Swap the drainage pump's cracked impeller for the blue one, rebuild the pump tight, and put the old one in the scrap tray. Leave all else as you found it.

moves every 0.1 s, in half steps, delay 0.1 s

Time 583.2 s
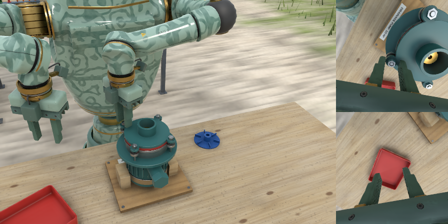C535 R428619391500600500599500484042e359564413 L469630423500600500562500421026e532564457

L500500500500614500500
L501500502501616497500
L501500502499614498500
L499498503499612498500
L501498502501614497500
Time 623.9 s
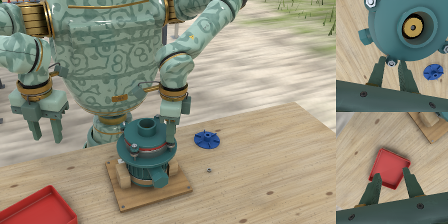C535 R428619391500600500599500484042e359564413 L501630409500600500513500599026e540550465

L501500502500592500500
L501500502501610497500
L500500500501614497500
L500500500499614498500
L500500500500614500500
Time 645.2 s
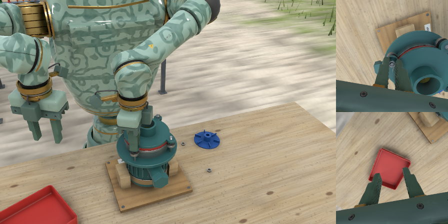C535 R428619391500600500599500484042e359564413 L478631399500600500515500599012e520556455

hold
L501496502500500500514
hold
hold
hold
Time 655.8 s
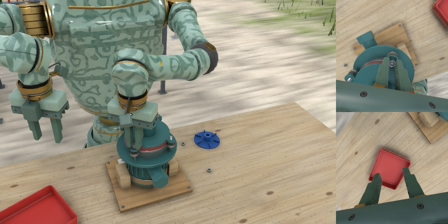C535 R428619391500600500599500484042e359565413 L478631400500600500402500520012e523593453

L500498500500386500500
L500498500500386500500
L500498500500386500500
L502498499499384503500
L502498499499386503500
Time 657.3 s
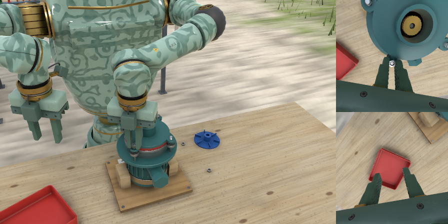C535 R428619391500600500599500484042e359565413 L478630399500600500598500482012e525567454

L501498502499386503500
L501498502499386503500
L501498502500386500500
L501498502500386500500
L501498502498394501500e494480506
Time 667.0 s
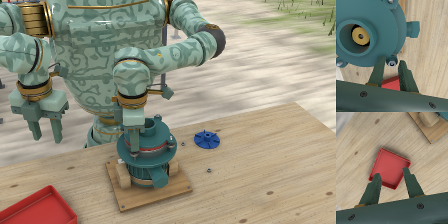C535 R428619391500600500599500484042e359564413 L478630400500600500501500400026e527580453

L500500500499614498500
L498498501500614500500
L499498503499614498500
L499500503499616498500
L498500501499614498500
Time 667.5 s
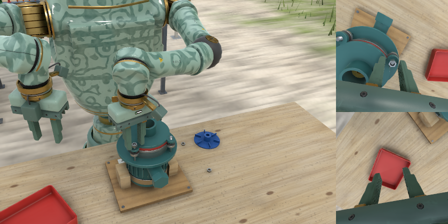C535 R428619391500600500599500484042e359564413 L478630400500600500412500452026e525588453

L500500500499614498500
L501500502501614497500
L499500503502616499500
L500498500500588500500e496510499
L500500500500542500500
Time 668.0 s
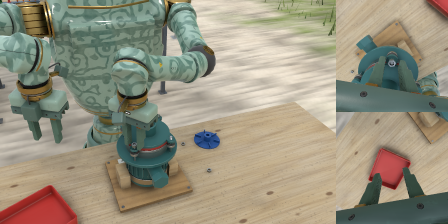C535 R428619391500600500599500484042e359564413 L478630400500600500416499554026e521595453

L501498502
hold
hold
L500500500500498500474
L500500500500492500500
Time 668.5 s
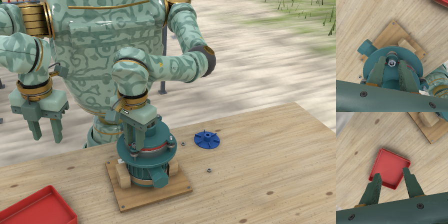C535 R428619391500600500599500484042e359564413 L478630400500600500422500562021e522595453

L500500500498452501500
L500500500498408501500
L500500500500388500500
L500498500500384500500
L500498500498386501500
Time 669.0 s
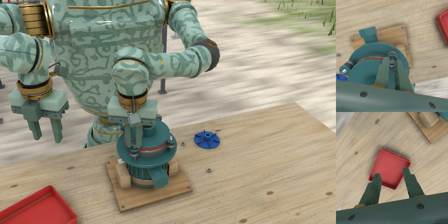C535 R428619391500600500599500484042e359565413 L478630400500600500400500499012e524591453

L500498500498386501500
L500498500501386502500
L502498499501386502500
L503498501498386501500
L503498501498386501500
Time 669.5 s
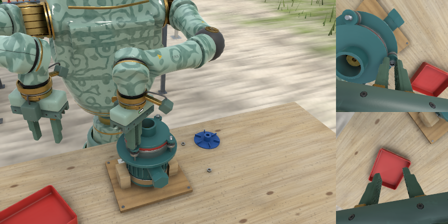C535 R428619391500600500599500484042e359565413 L477630400500600500455500411012e526582453

L503498501500384500500
L503498501500386500500
L503498501500386500500
L503498501499386503500
L503498501499386503500
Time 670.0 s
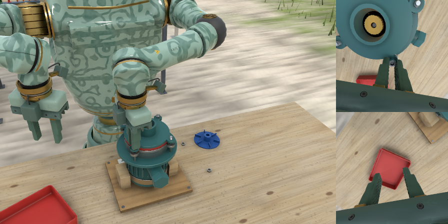C535 R428619391500600500599500484042e359565413 L477630399500600500558500419012e526573453

L503498501500384500500
L501498504500386500500
L501498504500388500500
L501498504501386502500
L501498502501386502500
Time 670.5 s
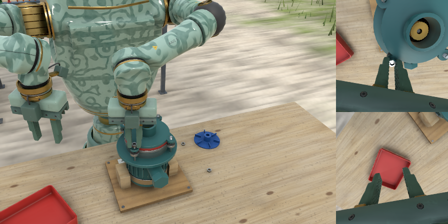C535 R428619391500600500599500484042e359565413 L478630399500600500600500503012e525564454

L501498502501386502500
L501498502500394500500
L501492502500434500500
L501488502
L499492503
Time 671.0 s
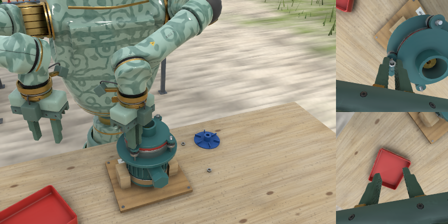C535 R428619391500600500599500484042e359565413 L478629399500600500555500583012e521557455

L499496503
L500498500500500500500
hold
L501496504
L502474512500508500500
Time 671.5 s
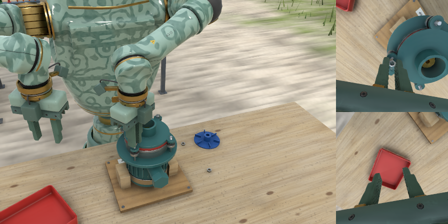C535 R428619391500600500599500484042e359565413 L478628399500600500555500583012e521556455

L508454525500520500500
L522464558500546500500e554466528
L534484590499572498500e580472538
L541494609502586499500
L543500614504590499500
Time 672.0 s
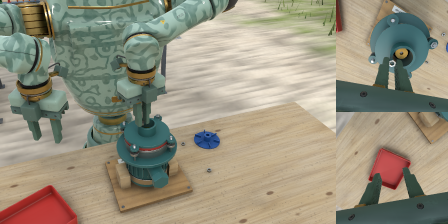C535 R428619391500600500599500484042e359564413 L483621414500600498584501554012e532549462

L543502616503594497500
L541502617503594497500
L543510616504598499500
L542520612502602499500
L537544597501608497500
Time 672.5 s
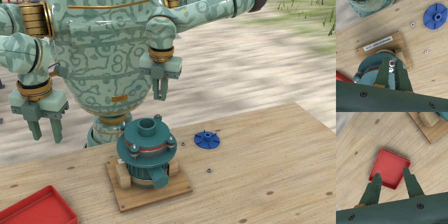C535 R428619391500600501599500484042e359564413 L494622446499600499594500467012e556553476

L528570577503610497500
L519594551503606497500e533608510
L512610530501602497500
L506620519499598498500
L504618513497588499500
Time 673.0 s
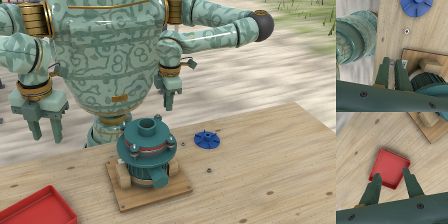C535 R428619391500600500599500484042e359564413 L500646461500600501523501403012e568578483

L503614508497570499500
L501602504499548498500
L501584502500526500500
L501562502498510501500
L500542500
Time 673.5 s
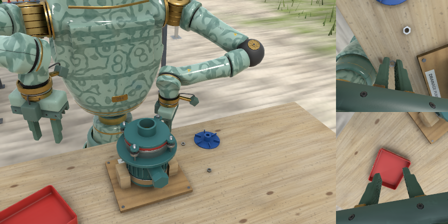C535 R428619391500600500599500484042e359564413 L501673463500600500475500403012e567602487

L500526500
L500512500
hold
hold
L500506500500498500510
L500506500500498500508
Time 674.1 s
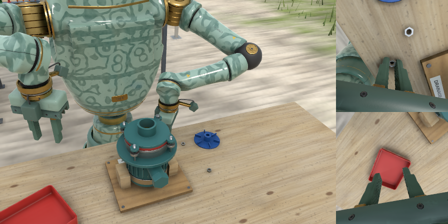C535 R428619391500600500599500484042e359564413 L501677463500600499474499404012e567606489

hold
L500504500500500500500
L500498500
L499476498
L499448498498504501500
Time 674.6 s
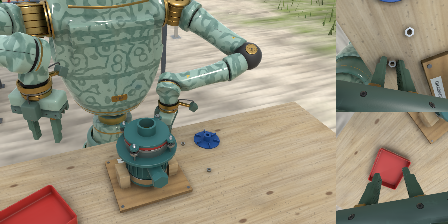C535 R428619391500600500599500484042e359564413 L501678463500600500474500403020e566606488

L498418501500518500500
L497398499500536500500e509436484
L496386495500558500500e508430485
L498384494501578497500e503426484
L497382491501592497500
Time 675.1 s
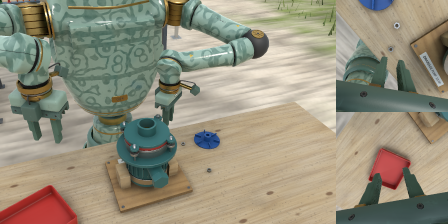C535 R428619391500600500599500484042e359565413 L500658462500600499456499410020e569592485

L492386484501598497500
L489398468501604497500
L483414449502608499500
L477440425502608499500
L471462408500606500500e450524445
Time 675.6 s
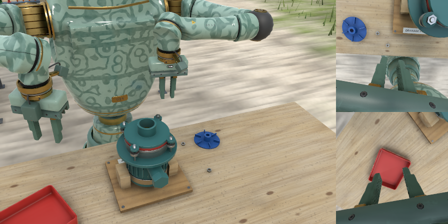C535 R428619391500600500599500484042e359565413 L498627454500600500401500490020e566576480

L471490406500592500500e446544446
L475512418499574498500e447552455
L483534451499544498500e466552475
L494544481498518501500
L499538496
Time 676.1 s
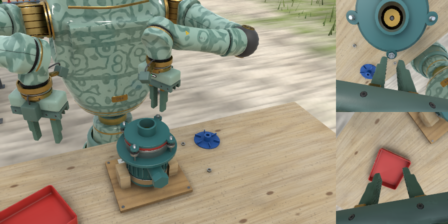C535 R428619391500600500599500484042e359564413 L492626433500600501420500560020e554586468

L500526500
L498512501
hold
hold
L500504500500500500480
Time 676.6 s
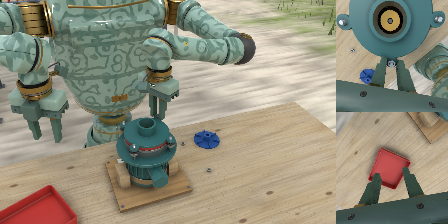C535 R428619391500600500599500484042e359564413 L492631433500600500421500562020e553591468

hold
hold
hold
L498502501500492500500
L498500501500452500500
L498496501500408500500
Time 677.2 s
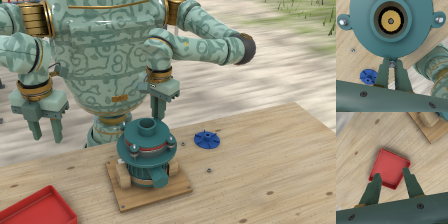C535 R428619391500600500599500484042e359564413 L492631433500600500420500560012e553591468

L498496501500388500500
L500496500499386503500e504460501
L500496500499386503500
L500496500501384502500
L500496500500386500500
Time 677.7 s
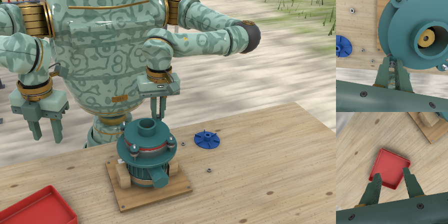C535 R428619391500600500599500484042e359565413 L492631433500600500406500466012e555580468

L500496500500386500500
L500496500498386501500
L500496500498386501500
L501496502501386502500
L501496502501386502500e496462506
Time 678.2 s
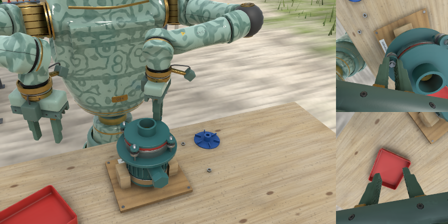C535 R428619391500600500599500484042e359565413 L492631433500600500487500401012e554568469

L501496502500388500500
L501496502500386500500
L501496502501386502500
L501496502499386503500
L501496502500384500500
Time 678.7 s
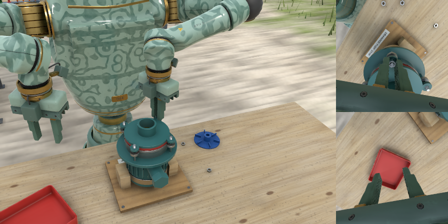C535 R428619391500600500599500484042e359564413 L492631432500600500581500442012e551557470

L501496502500386500500
L501496502501386502500
L501496502501386502500
L499496503500388500500
L499496503500386500500
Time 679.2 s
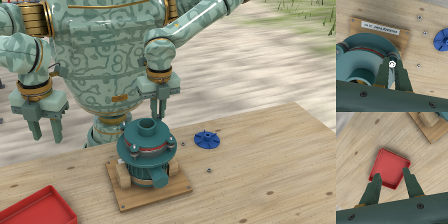C535 R428619391500600500599500484042e359564413 L492631432500600500589500546012e545545471

L499496503498386501500
L499496503499392503500
L499496503499434503500
L499496503500478500500
hold
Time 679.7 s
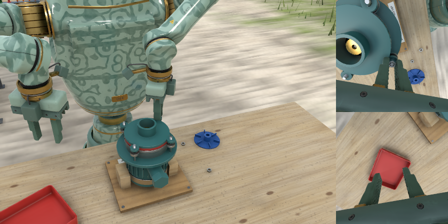C535 R428619391500600500599500484042e359564413 L492631433500600500515500599012e536534473

hold
L498496501500500500514
hold
hold
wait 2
L501498502
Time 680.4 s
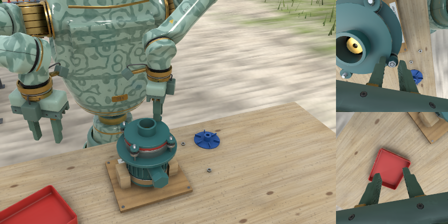C535 R428619391500600500599500484042e359564413 L492631432500600500514500599026e536534473

L503500501500528500500
L501500502499574498500
L501500502499604498500
L501500502501612497500
L501500502502614499500
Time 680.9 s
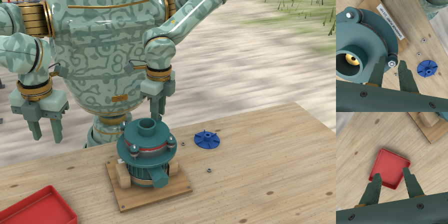C535 R428619391500600500599500484042e359564413 L492631433500600500557500582026e541539472

L500500500500614500500
L500500500499616498500
L498500501499612498500
L499500503501614497500
L501498502499614498500
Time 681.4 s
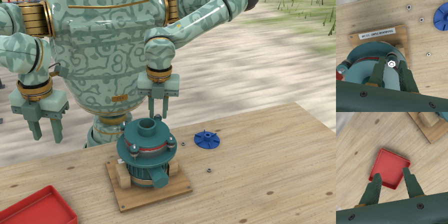C535 R428619391500600500599500484042e359564413 L492631433500600500599500487026e550552471

L500498500499614498500
L500500500501614497500
L498500501501614497500
L499500503500614500500
L499500503500614500500
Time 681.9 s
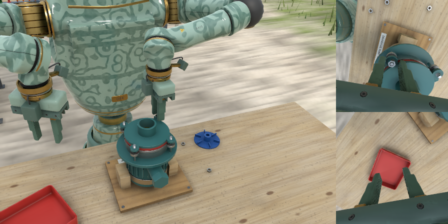C535 R428619391500600500599500484042e359564413 L492631433500600500534500406026e553564469

L501500502499614498500
L500500500499614498500
L498500501499614498500
L501500502499612498500
L501500502499614498500e499546496
